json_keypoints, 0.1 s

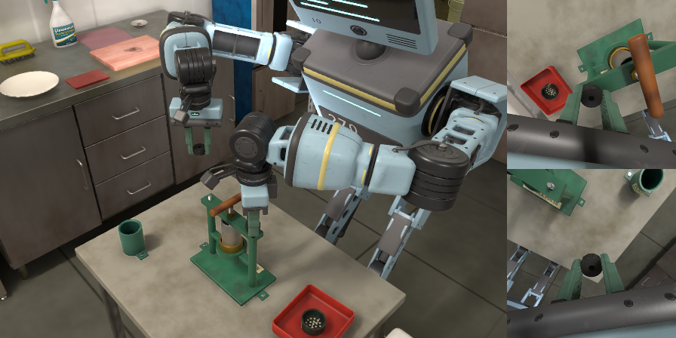R 500 -176 236, 0 -1 -100, 70 -71 1, 28. L 555 64 196, 1 0 -100, -62 -78 -1, 27. Base. Camera 1035 571 857, -55 -58 -60, -73 69 0
{"right": {"points": [500.0, -175.0, 356.2, 483.0, -159.4, 236.0, 516.5, -193.3, 236.3]}, "left": {"points": [554.2, 63.4, 315.7, 540.1, 45.4, 195.5, 569.7, 82.5, 195.9]}, "base": [0.0, 0.0, 0.000]}

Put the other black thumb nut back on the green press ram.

{"right": {"points": [499.5, -174.9, 356.4, 492.2, -169.2, 236.4, 506.3, -183.4, 236.5]}, "left": {"points": [552.2, 64.1, 313.7, 539.4, 36.6, 193.8, 564.9, 91.3, 193.7]}, "base": [0.1, 0.0, 0.000]}
